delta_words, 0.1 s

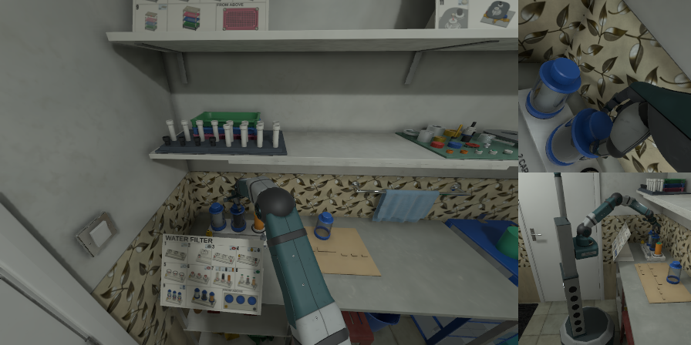R -124 647 736, 0 100 0, -34 0 94, 28, tips 8 16 124, 19 75 125, 7 45 70. Base. Camera 847, 0 50 86, 100 0 0

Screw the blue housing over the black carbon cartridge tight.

R right 1 up 1 tipaway 0 close 14t507505499i496496499m500500500 B500500500
